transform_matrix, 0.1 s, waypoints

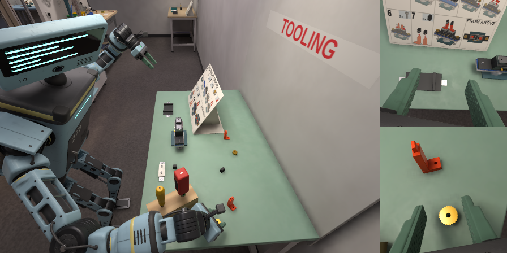R 698 -393 897, 57 35 -74, 52 -85 0, 46. L 427 350 1186, 65 -10 -76, -14 -99 0, 58. Base. Camera 569 -654 1590, 6 75 -66, 100 -7 1
right matrix: 0.633 0.521 0.573 0.698 0.388 -0.854 0.347 -0.393 0.669 0.003 -0.743 0.897; gripper: 0.046
left matrix: 0.750 -0.145 0.645 0.427 -0.108 -0.989 -0.097 0.350 0.652 0.003 -0.758 1.186; gripper: 0.058
base: 0.000 0.000 0.000

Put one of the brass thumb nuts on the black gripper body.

right matrix: 0.639 0.518 0.569 0.699 0.387 -0.856 0.343 -0.394 0.665 0.001 -0.747 0.876
left matrix: 0.748 -0.148 0.646 0.427 -0.110 -0.989 -0.099 0.349 0.654 0.003 -0.757 1.186
